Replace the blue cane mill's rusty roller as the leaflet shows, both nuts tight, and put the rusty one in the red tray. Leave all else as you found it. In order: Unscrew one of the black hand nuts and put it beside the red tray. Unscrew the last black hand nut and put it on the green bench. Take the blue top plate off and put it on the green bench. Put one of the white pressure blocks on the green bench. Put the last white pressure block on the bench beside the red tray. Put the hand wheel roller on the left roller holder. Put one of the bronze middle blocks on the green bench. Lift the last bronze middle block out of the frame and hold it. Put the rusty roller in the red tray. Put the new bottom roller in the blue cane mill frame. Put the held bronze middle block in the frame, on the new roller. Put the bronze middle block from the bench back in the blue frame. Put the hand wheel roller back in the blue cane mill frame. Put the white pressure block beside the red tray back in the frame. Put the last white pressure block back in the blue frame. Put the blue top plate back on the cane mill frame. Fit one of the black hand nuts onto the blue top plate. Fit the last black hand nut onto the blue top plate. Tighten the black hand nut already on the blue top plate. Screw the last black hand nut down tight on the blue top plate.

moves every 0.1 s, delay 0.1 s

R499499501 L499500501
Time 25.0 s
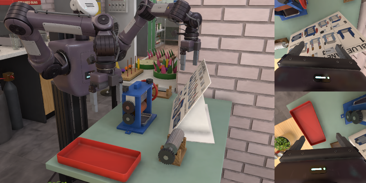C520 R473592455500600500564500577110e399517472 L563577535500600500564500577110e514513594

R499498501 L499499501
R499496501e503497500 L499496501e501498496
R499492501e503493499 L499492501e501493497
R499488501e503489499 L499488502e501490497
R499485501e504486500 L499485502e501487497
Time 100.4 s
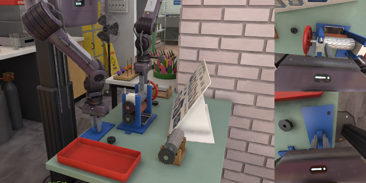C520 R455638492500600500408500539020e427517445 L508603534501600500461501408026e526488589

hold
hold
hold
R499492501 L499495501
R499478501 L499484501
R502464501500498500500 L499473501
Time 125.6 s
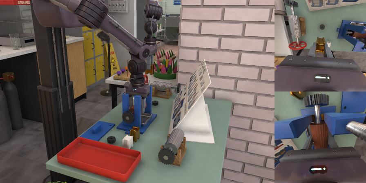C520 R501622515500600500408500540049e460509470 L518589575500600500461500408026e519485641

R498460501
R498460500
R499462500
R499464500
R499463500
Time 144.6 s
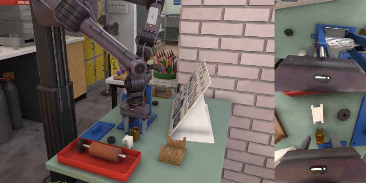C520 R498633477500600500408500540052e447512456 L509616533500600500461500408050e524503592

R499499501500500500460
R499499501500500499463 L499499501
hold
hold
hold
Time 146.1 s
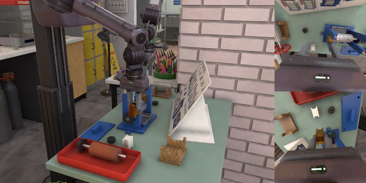C520 R497603480500600500419500558026e443497447 L515594549500600500461500408070e527489610

R495456526500549501500 L519515548
R496462525500550501500 L519514547
R496470525500549500500e511485506 L518514547
R495478525500549500500e516472509 L519515547
R495485522500544500500e515478510 L519515548
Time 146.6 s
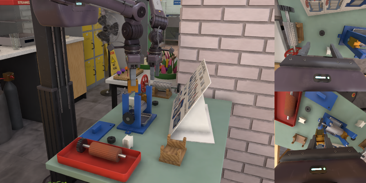C520 R496583494500600499496501600026e444492446 L526602575500600500461500408070e522490634

R496492517500533500500e509494507 L519515548e483505530
R497496510501521500500e506502505 L519514547
R498498504501510500500 L518514545
L515511538
L510508527500499500500
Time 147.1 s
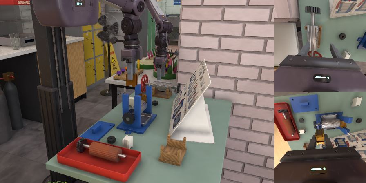C520 R495580501500600500540500592026e448487449 L537611601500600500461500408070e512491650

L506504517e494504507
L502501508
hold
hold
hold
hold
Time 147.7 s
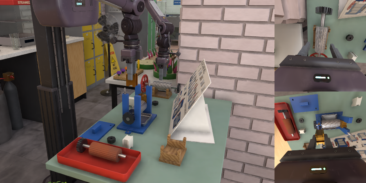C520 R495580501500600500540500592026e448487449 L540613607500600500462500408070e509492653

R498498499 L498499499
R497499499 L498499498
hold
hold
L498499500
hold
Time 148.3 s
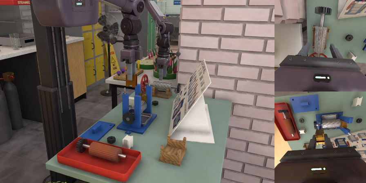C520 R494580500500600500540500592026e447487449 L540613607500600500462500408070e510492653

R498502500500500500505 L498505500
R498510500 L499517500500501499500
R498518499 L499526499
R498523499 L499528499
R498525499 L499523499500500500500
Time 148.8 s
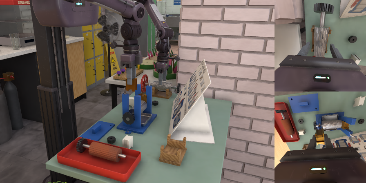C520 R494586500500600500540500592026e448490450 L540621606500600500461500408070e512495650

R498525500 L499516500
R498525500e505512507 L498509500
R498525500e505511507
R499525500e504513507
R499525500e503515507
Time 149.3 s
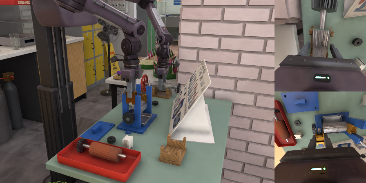C520 R494602500500600500540500592027e449497452 L540628607500600500461500408070e514500646

R498524499e503513507
R499522499
R499518500
R499512500
R499506500
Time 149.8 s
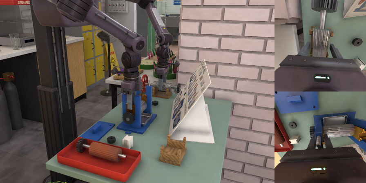C520 R494614500500600500540500592027e450505455 L540628607500600500461500408070e513499646

hold
hold
R498501499500500500523 L499499499500500500460
L499499499500500500460
L499499500500500500460
hold
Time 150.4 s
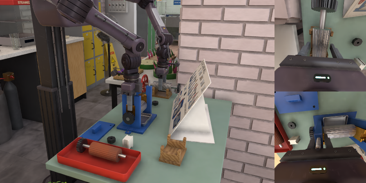C520 R494615500500600500540500592027e450506456 L540628606500600500461500408070e514499646

hold
L499499500500500500460
L499499500500500500460
L499499499500500500490
R499492500 L499495499500500500490
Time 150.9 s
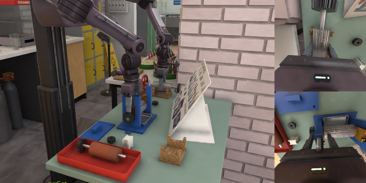C520 R494616500500600500540500592050e450506456 L540628607500600500461500408049e514499646

R499478500 L499487500500500500490
R499464499 L498474496500502500500
R497454500e500474492 L494461489500505500500
R496455493500492500500 L489453478500510500500
R495467479500477500500 L483458465500516500500
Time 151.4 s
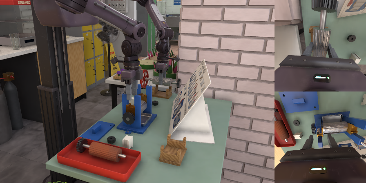C520 R494597500500600500535500594050e448495451 L538615602500600499453500412049e511494651

R495488466500463500500 L480466455501521500500e513491484
R496513457500453500500 L479469450501524500500e518492475
R496531454500449500500 L480469451500524501500
R495540456500450500500 L479470453500523501500
R495541460500452500500 L478470453500523500500
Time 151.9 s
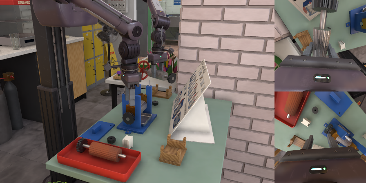C520 R493603480500600500462500592050e442490445 L528601579500600499423500436049e517491643

R494541461500453499500e496521500 L477470454500524500500
R495535465500459499500e491528499 L477470453501524500500
R495527473500470499500e494523501 L477472452501524500500
R496517483500481499500 L477476449500524500500
R497507493499491499500 L477483449500525500500e508492445
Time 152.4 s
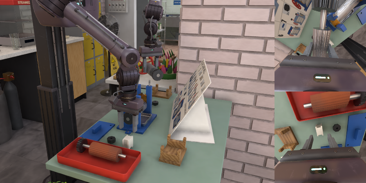C520 R491622462500600501410499544050e439500445 L517587553500600500403500477049e525487622

L476489449500526500500e503496440
L477494449500526500500e499499440
L477499450500525500500e494501441
L478505454500523500500e490503445
R499499500500500500500 L482510465500518500500
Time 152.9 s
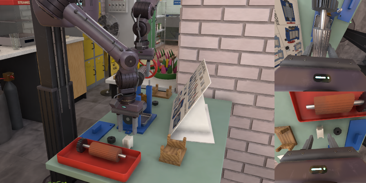C520 R491623461500600500408500540050e439501445 L504586525500600500404500527049e526486591

L490515481500510499500
L497513495500503499500
L501505502
hold
hold
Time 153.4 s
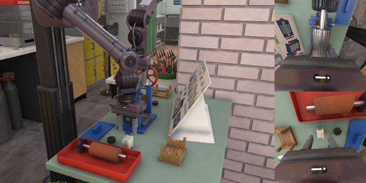C520 R491623461500600500408500540050e439501445 L501594517500600499408500539049e523490579

hold
hold
hold
L500495503501500499500
hold
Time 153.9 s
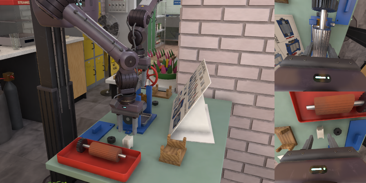C520 R491623461500600500408500540050e439501445 L501593517500600499408501539049e523490579

L499495503501500500500
hold
hold
R499508502 L500506501501500499504
R499518503 L501517502
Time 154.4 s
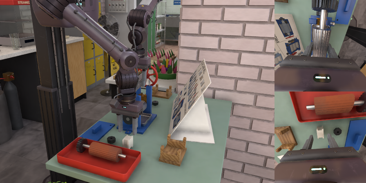C520 R491624461500600500408500540050e439502445 L501595517500600500408500539049e522490579

R499520503e502522509 L500524502
R500516501 L500525501500500500500
R499513501500501500500 L499524502
R499509502 L499521502
L498514502
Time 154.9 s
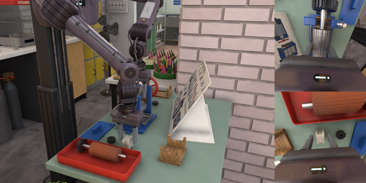C520 R491633461500600500409500540050e440509448 L502609517500600500408500539049e521498577

L499507502
L500501502
hold
hold
R499500501
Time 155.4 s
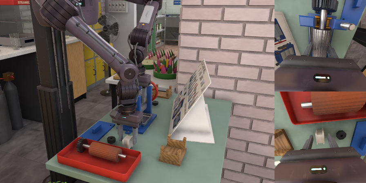C520 R491633461500600500409500540050e440510449 L501613517500600500408500539049e519501576

hold
hold
R499498502
R500498503
R500498502
hold
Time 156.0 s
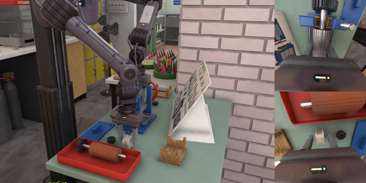C520 R491634462500600500409500540050e440510449 L501613517500600500408500539049e519501576

hold
R499499501500500500460 L499501501500500500521
R499499501500500500460
R499499501500500500460
hold
R500499501
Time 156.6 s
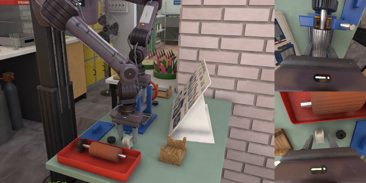C520 R491633462500600500409500540050e440510449 L501613517500600500408500539053e519501575

R500499501499500500461
hold
hold
L500495502
L500487501
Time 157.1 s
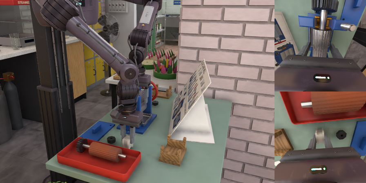C520 R491634462500600500409500540025e440510449 L501614517500600500408500539070e519501576

R499496501 L499477501
R499491501 L499470502
R499480503500497500500 L498465509500493500500
R500466507500493500500 L495464523500481500500
R501455516500484500500 L493472539500467500500
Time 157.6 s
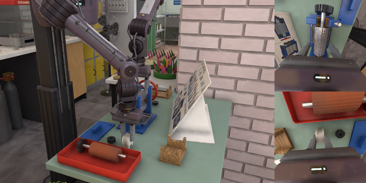C520 R491630462500600500408500539025e439507447 L501601518500600500406500535070e522494579

R501451526500473500500e506466495 L491485552500455500500
R501451532500466500500 L489498559500449500500
R502451534500463501500 L489508560500448500500e503511553
R502453535500460501500 L490521553500453501500e498514546
R502456538500457500500 L492537542500462500500
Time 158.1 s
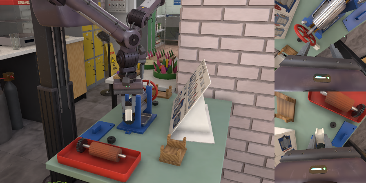C520 R492601477500600500402500481025e442486445 L496596548501600499415500448070e526497610

R501460540500453500500 L493547534500468500500
R502465542500451501500 L494548531500471500500
R502473538500456501500 L495542527500476500500
R501480529500467500500e515483517 L496531521500483500500
R500488518500480500500 L497518512500490500500
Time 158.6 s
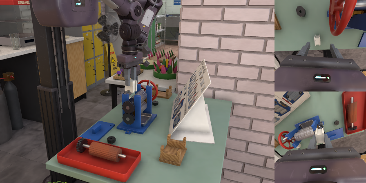C520 R494583498500600499449499414025e451473453 L493620565500600500455500411070e521510623

R499495507500492500500 L498507504
R498499500501498500500
hold
hold
hold
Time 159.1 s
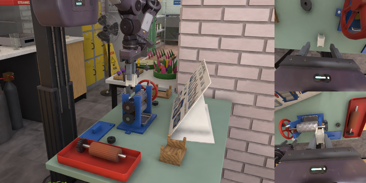C520 R494581501500600500461500408025e452472454 L493623567500600500461500408070e520511623

R499507501500501500506 L498509500
R499516500 L498519499
R499522498 L498520499
R500525498 L499516499
R499526500 L499513499
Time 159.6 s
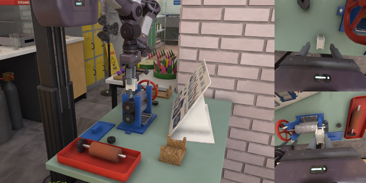C520 R494587501499600500460500408025e453476455 L493629567500600500460500408070e519514621

R498525501 L499509500
R499523501 L499504501
R499519501500500499500 L499501500
R499514501
R499509501
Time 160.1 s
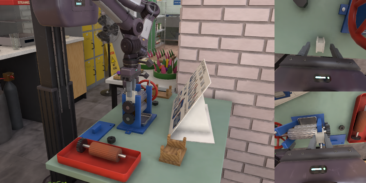C520 R494600500500600500460500408026e455485457 L493634567500600500460500408070e519516620

hold
hold
R499500501500500500517 L499499500500499500460
L500499500500499500460
L500499501500500500460
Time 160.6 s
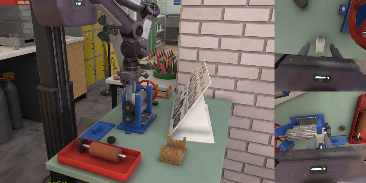C520 R494603501500600500460500408026e456486457 L492634567500600500461500408070e519516620

hold
L499500500500500500460
L499500500500500499460
L498499500500500499463
L498499500
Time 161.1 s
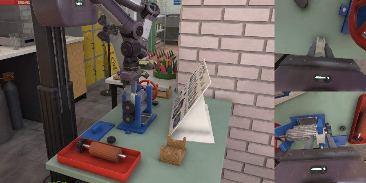C520 R494603501500600500460500408043e456487457 L493634567500600500461500408030e519517620

hold
hold
R499497500 L499499500
R499485500 L499495500
R498471499500502500500 L499487499
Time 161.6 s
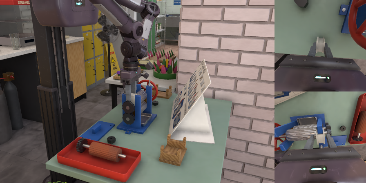C520 R494602501500600500460500408043e456486457 L493634567501600500461500408025e519517620

R489463498500511500500 L500472498e506485504
R478464496500523500500 L501457496500500500500e508478506
R465482493500538500500 L502447492e508476504
R456505491500549500500 L503443488e509475499
R456527491500548500500 L506442484e509475494
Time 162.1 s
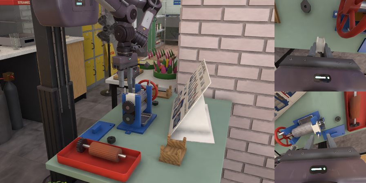C520 R483588499500600500425500434043e444482446 L494613564501600499461499408025e522505623

R461541492500544500500 L508443481e509474489
R466548494500539500500 L512449473e510472477
R469550494500536500500 L517458463e511464463
R470550494500534500500 L520469455e509463456
R471547494500531500500 L521479452e504476459
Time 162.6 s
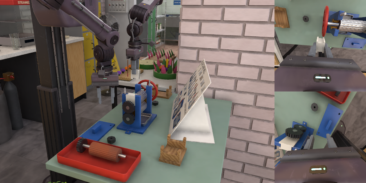C520 R464612495500600500400500506043e434500442 L501586549501600500461500408025e527488609

R477536495500524500500 L517486461
R484524498500517500500 L511491473
R492512500500509499500 L506495488
L502498498
R500499502
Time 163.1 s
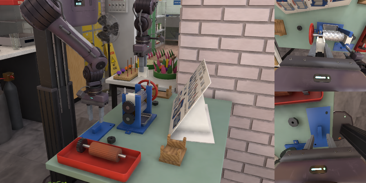C520 R455627493500600500408500539043e428509441 L508581533500600500461500408025e527485599

L499500502
hold
hold
L499500501
R500500500
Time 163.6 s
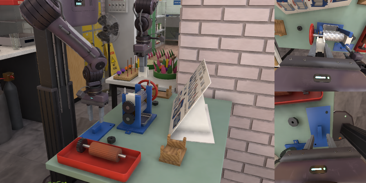C520 R455627493500600500408500539043e428508441 L508581534501600500461500408025e527485599

hold
R500499501
hold
hold
R499510500e498510503 L500508501500500500506
R499520500e495518505 L500517501
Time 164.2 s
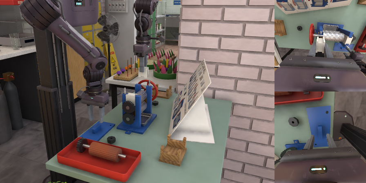C520 R455627493500600500408500539043e428508441 L508581534501600500461500408025e527485599

R498522500e497517506 L499522501
R499518500 L500524500
R499514501 L499526501
R499510501 L500524501
R499505501 L499522501
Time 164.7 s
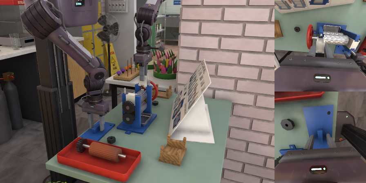C520 R455637492500600500408500539043e427516444 L508593534500600500461500408026e527492597

L499519501
L499514501
L500509501
hold
L499501501
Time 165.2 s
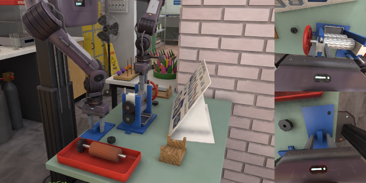C520 R455638492500600500408500539043e427517444 L508603534500600500461500408026e526497596

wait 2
R500499501500500500460 L499501501500500500527
R499499501500500500460
R499499501500500500460
hold
R500500500500500500463 L499501501
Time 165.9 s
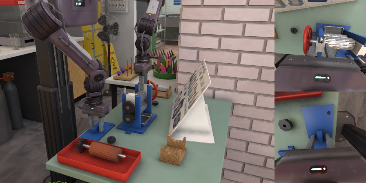C520 R455638493500600500408500539022e427517444 L508603534501600500461500408047e526497595

hold
hold
hold
R499497501 L500495501
R499492501 L500489501
R501480502 L499481501
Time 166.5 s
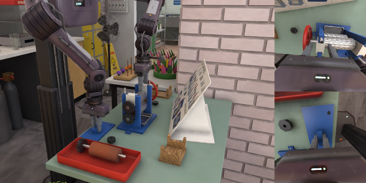C520 R455638492500600500408500539015e427517444 L508603534501600500461500408053e526497596

R503465503 L498473501
R507453505e502478492 L502470508500492500500
R512447508e508475494 L508471519500478500500e502485524
R517445510 L514483530499463500500e501493534
R518444512 L519500539499452500500e498504541
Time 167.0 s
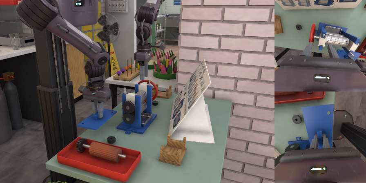C520 R458619494501600500408501539015e427507440 L510589537501600500476500403053e527490602

R519444513 L520520543500448501500e495514541
R519445512 L519533540500450501500e493518535
R525450514e525471509 L516543534500457500500
R533458518e535469518 L513551527500465500500
R542468523e542468527 L511554523500470500500
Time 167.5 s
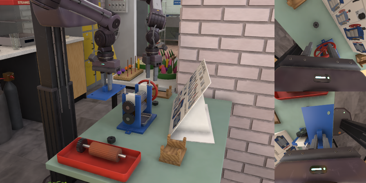C520 R472587501500600500408500539015e440490443 L521604559500600500566500425053e523499624

R547478526500501500500e542476533 L510554522500472499500
R549485527e537488534 L509546520500477499500
R548490527e533494536 L506533515500483500500
R537499521e526495532 L502519508499489500500
R520512511e516499521 L499507502
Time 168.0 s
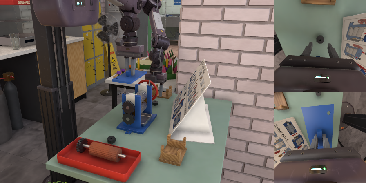C520 R496579514499600500408500540015e457482458 L526627568500600500591500458053e520509625

R507516503e508504511
R500512499
R498507498
R498505500
R498504501
